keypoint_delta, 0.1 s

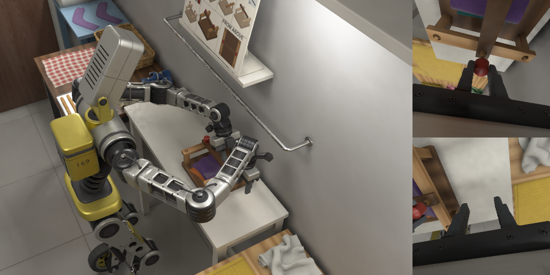R 156 1323 1093, 0 100 0, 47 0 -88, 46. L 111 1328 1209, 22 89 -40, 88 0 48, 25. Base. Camera 1485, 1 70 71, 100 -1 0

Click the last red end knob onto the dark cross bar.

R500500500 L501507498479500488522500512 B500500500
